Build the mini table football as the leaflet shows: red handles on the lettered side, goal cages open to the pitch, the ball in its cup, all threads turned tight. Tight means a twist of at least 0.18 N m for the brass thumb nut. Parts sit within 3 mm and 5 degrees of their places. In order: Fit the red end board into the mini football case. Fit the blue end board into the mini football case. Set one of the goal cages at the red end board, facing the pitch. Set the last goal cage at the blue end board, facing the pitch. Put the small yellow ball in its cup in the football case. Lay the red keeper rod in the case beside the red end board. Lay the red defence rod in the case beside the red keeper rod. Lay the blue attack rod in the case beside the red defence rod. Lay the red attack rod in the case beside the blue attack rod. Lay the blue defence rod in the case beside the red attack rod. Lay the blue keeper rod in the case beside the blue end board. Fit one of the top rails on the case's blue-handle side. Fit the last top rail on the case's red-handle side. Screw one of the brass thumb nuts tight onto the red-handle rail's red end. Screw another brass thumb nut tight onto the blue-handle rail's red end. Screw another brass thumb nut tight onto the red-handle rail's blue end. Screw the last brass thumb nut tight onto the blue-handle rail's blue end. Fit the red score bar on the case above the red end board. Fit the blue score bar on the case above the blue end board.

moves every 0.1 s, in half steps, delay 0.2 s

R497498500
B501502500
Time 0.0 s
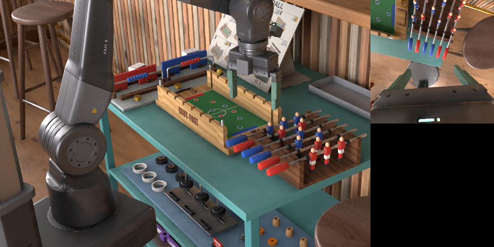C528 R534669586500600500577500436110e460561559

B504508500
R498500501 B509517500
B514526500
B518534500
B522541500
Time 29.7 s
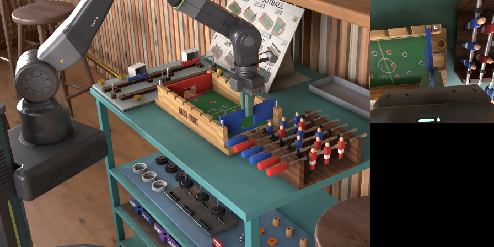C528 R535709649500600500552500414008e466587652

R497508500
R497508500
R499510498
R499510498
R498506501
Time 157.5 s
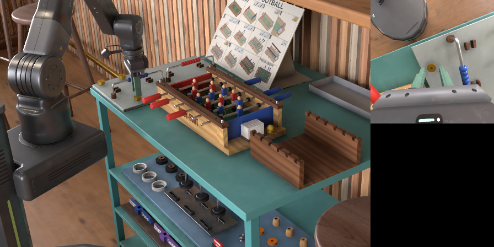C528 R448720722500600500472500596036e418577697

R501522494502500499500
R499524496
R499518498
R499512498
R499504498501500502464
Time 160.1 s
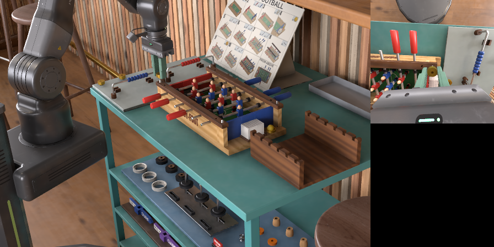C528 R470701710500600500437500578025e424569679

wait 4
R497500500502500499500
R497502500
R499504498
R499506498
R499506498
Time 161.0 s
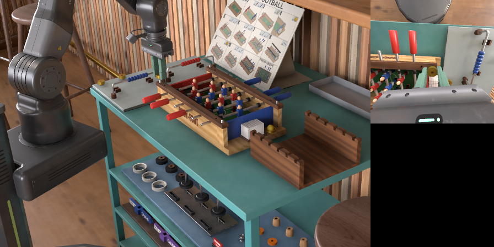C528 R469702710500600500437500578025e424569679

R499504498
R499504498
R499504498
R499504498
R499502498
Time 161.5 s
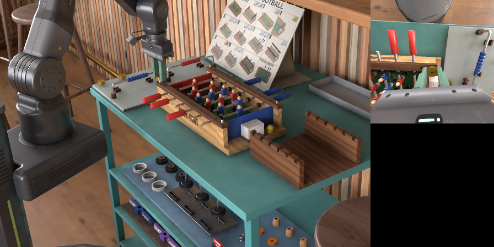C528 R469703710500600500437500578025e424570680

R499498498
hold
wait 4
R500498500502550499500
R500498500502600499500
R499498498501618502500
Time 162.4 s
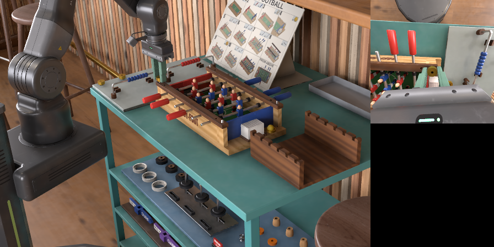C528 R469704710500600500437500578025e425570680

R499498498501620502500
R499498498501620502500
R499498498502620499500
R497498500502622499500
R497498500501622502500
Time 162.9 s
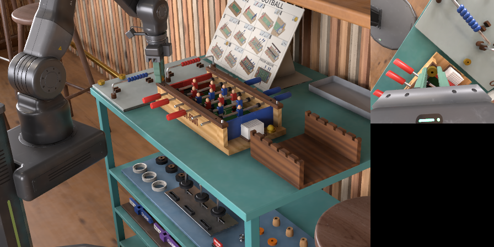C528 R469704710500600500534500594025e425570680

R497498500501620502500
R497498500501620502500
R497498500501620502500
R497498500501622502500
R497498500501622502500
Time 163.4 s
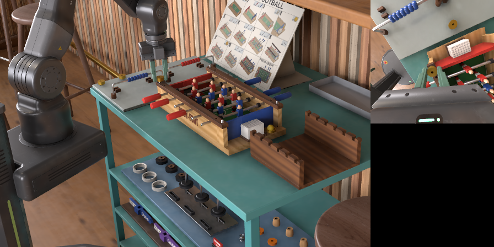C528 R469704710500600500599500510025e425570680

R497498500501620502500
R497498500501620502500
R497498500503622500500
R498498501503622500500
R498498501501620502500
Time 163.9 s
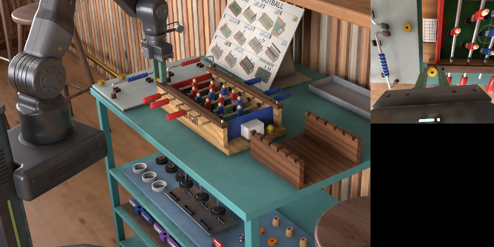C528 R469704710501600500552500415025e425570680

R498498501501620502500
R498498501503620500500
R498498501503622500500
R498498501503622500500
R498498501503620500500
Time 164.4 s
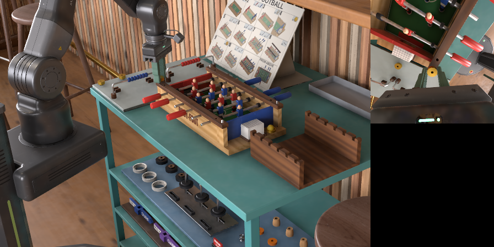C528 R469704710500600500446500416025e425570680

R498498501503620500500
R500498500503622500500
R500498500500614500510
R500498500500572500508
hold
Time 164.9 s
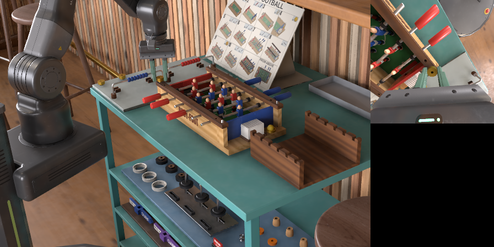C528 R469704710500600501401500512025e425570680

hold
R497500500502492499500
R496500498500450500500
R498498497500406500500
R499498498500384500500
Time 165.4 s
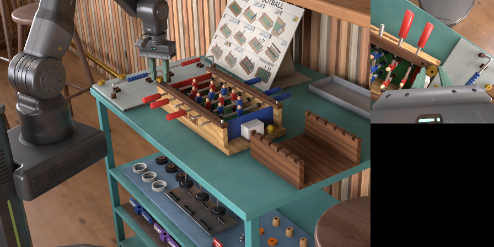C528 R469704710500600501407500537033e425570680

R499498498499380498500
R499500498499380498500
R499500498500380500500
R499498498500380500500
R499498498500380500500
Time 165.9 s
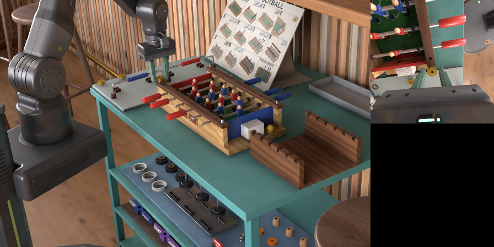C528 R469704710501600500417501445033e425570680

R499498498500380500500
R500500500500380500500
R500500500502380499500
R499498498502378499500
R498498497499378498500
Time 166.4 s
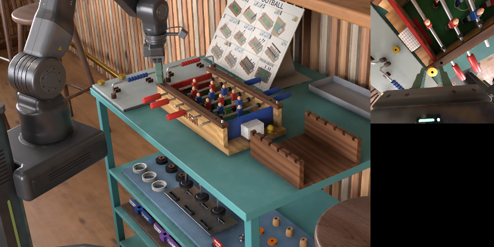C528 R469704710500600501513501401033e425570680

R499498498499380498500
R499500498499380498500
R499500498499380498500
R497498500500380500500
R497498500500380500500
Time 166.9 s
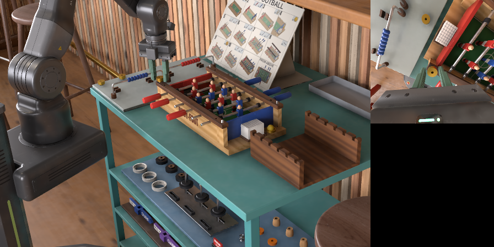C528 R469704710500600501595500468033e425570680

R499498498502380499500
R499500498500380497500
R500498500499380498500
R499498498499380498500
R499498498500380500500
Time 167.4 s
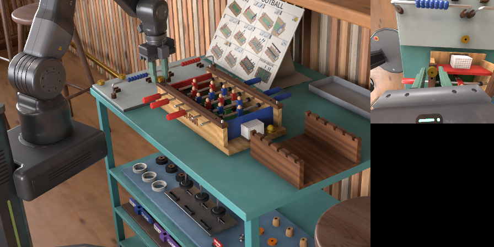C528 R469704710500600501570499571033e425570680

R499500498500380500500
R500500500500380500500
R499498498502388499467
R499498498502428499500
hold
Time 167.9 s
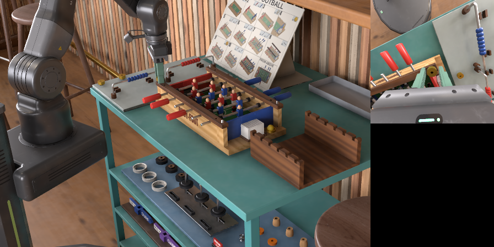C528 R469704710500600500467500594033e425570680

hold
hold
hold
hold
hold
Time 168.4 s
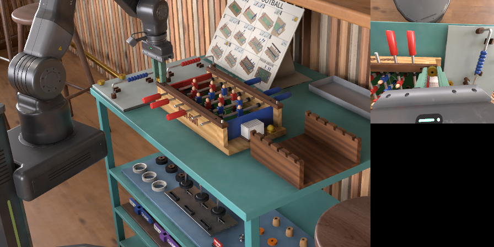C528 R469704710500600501439499579023e425570680

R497498500500550500500
R497498500500598500500
R497498500500618500500
R497498500501620502500
R497498500501622502500
R497498500501622502500
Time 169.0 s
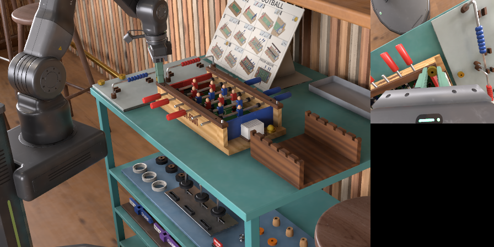C528 R469704710501600501502499600023e425570680

R497498500501620502500
R497498500501620502500
R497498500501620502500
R497498500501620502500
R498498501501622502500
